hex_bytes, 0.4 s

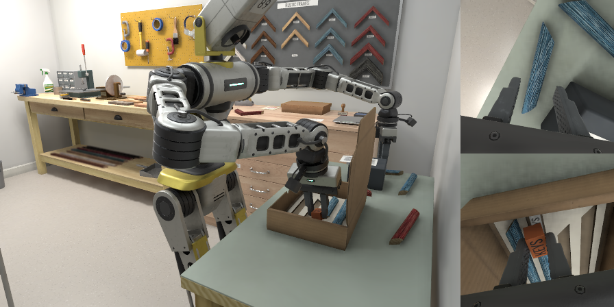R 209 360 710, 20 96 20, -86 8 50, 23. L 550 356 1116, 0 100 0, -24 0 -97, 44. Base. Camera 417, 0 29 96, 100 1 0

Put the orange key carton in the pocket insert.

83B80E8CD7E37F17F9CDC80080080080080080099E800800800
